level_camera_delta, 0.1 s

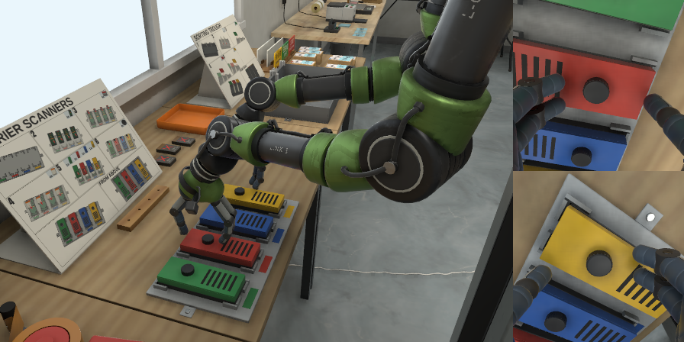R -44 563 868, 3 100 0, 94 -3 35, 73, tips 0 -52 144, 12 38 146, -12 39 146. L -106 562 687, 3 100 -1, -98 3 21, 71, tips 0 50 144, 12 -38 147, -12 -37 146. Base. Camera 623, 0 52 86, 100 0 0

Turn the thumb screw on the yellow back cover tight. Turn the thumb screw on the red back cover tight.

R509461510500500500488t500512501i500501500m500499500 L502461486500493500490t500490501i500499500m500500500 B500500500
